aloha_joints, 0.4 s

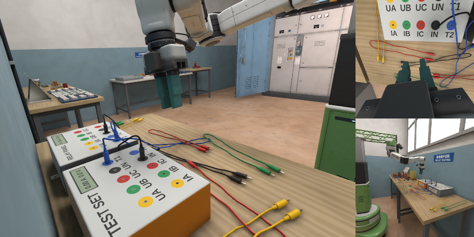R joints 73 73 -89 119 83 -93 28, 771 -139 232, -1 16 -99, 28 -95 -16, 22. Torso joints 575. Base. Camera 999 238 335, -52 -80 -31, -83 56 -6
[1.281, 1.280, -1.551, 2.070, 1.450, -1.618, 0.494, 0.24, 0.575, 0.000, 0.000, 0.000]

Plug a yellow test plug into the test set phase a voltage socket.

[0.986, 1.307, -1.661, 1.953, 1.670, -1.707, 0.899, 0.24, 0.574, 0.000, 0.000, 0.000]
